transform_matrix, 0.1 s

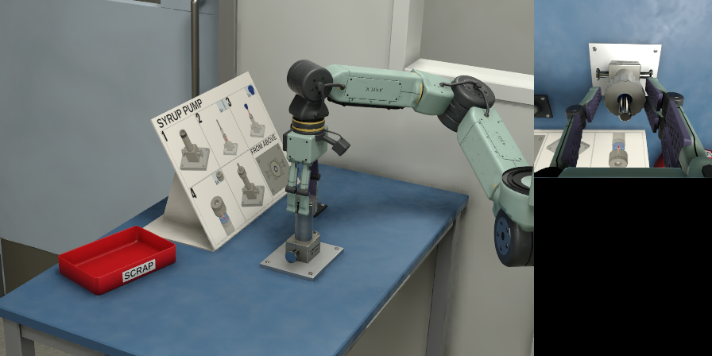R 670 8 135, 0 -1 -100, -2 100 -1, 57. Camera -19 1483 852, 43 -82 -38, -88 -47 2
matrix: -1.000 -0.017 -0.004 0.670 -0.017 1.000 -0.008 0.008 0.004 -0.008 -1.000 0.135; gripper: 0.057

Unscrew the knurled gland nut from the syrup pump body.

matrix: -0.887 0.462 0.001 0.670 0.462 0.887 -0.007 0.009 -0.004 -0.005 -1.000 0.135
